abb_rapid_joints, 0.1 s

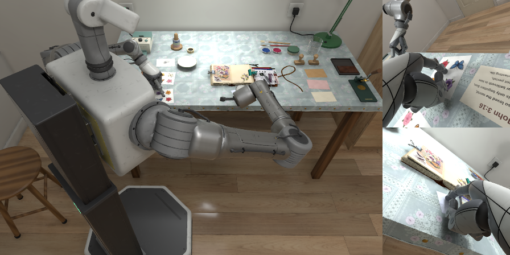R joints 54 42 -63 92 -142 40 -142, 662 -36 743, 19 13 -97, 81 53 23, 0, tips 27 86 102, 31 120 130, 6 43 70, -11 40 63. L joints -1 63 -11 124 95 -64 -51, 429 318 750, 3 -14 -99, -18 97 -15, 0, tips 27 -85 101, 31 -118 131, 6 -44 70, -10 -41 64. Torso joints 647. Camera -190 -584 1666, 46 48 -75, 71 -70 0
T_ROB_R: MoveAbsJ [53.9,41.5,-63.1,91.5,-141.6,40.5,-142.2], vmax, fine, tool0;
T_ROB_R: g_MoveTo 0.0;
T_ROB_R: Set_thumb [27.3,85.9,101.6];
T_ROB_R: Set_index [31.2,119.9,130.4];
T_ROB_R: Set_middle [5.8,43.2,70.3];
T_ROB_R: Set_ring [-11.1,40.4,63.1];
T_ROB_L: MoveAbsJ [-0.9,63.5,-11.4,124.2,94.9,-63.6,-51.2], vmax, fine, tool0;
T_ROB_L: g_MoveTo 0.0;
T_ROB_L: Set_thumb [27.3,-85.5,101.1];
T_ROB_L: Set_index [31.1,-118.4,131.3];
T_ROB_L: Set_middle [5.6,-43.7,70.2];
T_ROB_L: Set_ring [-10.3,-41.1,63.7];
Set_torso [646.7];

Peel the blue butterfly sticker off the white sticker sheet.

T_ROB_R: MoveAbsJ [53.9,41.5,-63.2,91.4,-141.4,40.5,-142.3], vmax, fine, tool0;
T_ROB_R: Set_thumb [27.7,85.1,102.3];
T_ROB_R: Set_index [31.0,116.9,131.4];
T_ROB_R: Set_middle [5.5,42.7,69.0];
T_ROB_R: Set_ring [-11.2,40.4,63.0];
T_ROB_L: MoveAbsJ [-0.8,63.5,-11.5,124.4,94.8,-63.7,-51.0], vmax, fine, tool0;
T_ROB_L: Set_thumb [27.3,-84.8,101.7];
T_ROB_L: Set_index [30.2,-118.3,131.3];
T_ROB_L: Set_middle [6.3,-43.9,68.9];
T_ROB_L: Set_ring [-10.3,-41.1,63.6];
